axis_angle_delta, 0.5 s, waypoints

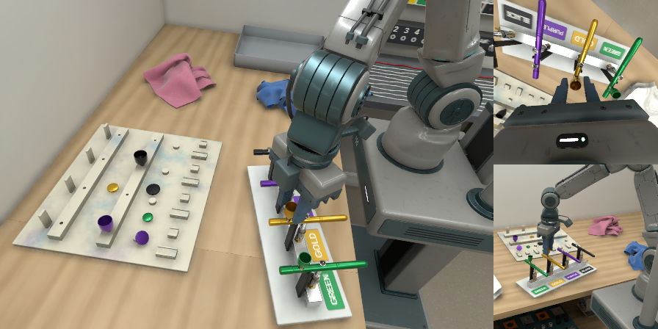R 371 322 937, 0 -1 -100, -61 79 -1, 30. Base. Camera 441 654 1341, 3 -72 -70, -99 -13 9

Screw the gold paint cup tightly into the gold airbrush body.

position: 0.0 0.0 0.0; rotation: 0.00 0.00 1.00 12.0; gripper: 1.0
base: 0.0 0.0 0.0
